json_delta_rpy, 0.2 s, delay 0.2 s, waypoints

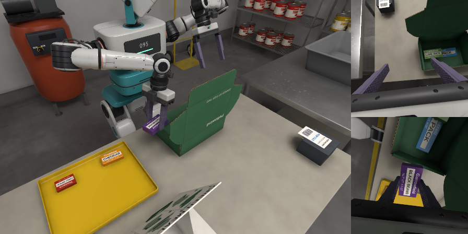R 451 -165 140, 4 -18 -98, 98 22 0, 55. L 394 227 280, 46 0 -89, 0 -100 0, 128. Base. Camera 999 -524 734, -58 49 -65, 64 76 1

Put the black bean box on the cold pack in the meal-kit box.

{"right": {"position": {"x": 6.7, "y": 59.0, "z": 0.0}, "rotation": {"roll": 0.4, "pitch": -0.3, "yaw": -5.5}, "grip": 0.36}, "left": {"position": {"x": 0.2, "y": -0.2, "z": -0.5}, "rotation": {"roll": -0.1, "pitch": 0.0, "yaw": 0.0}}, "base": {"forward": -0.5, "left": -0.1, "turn_left": 0.0}}
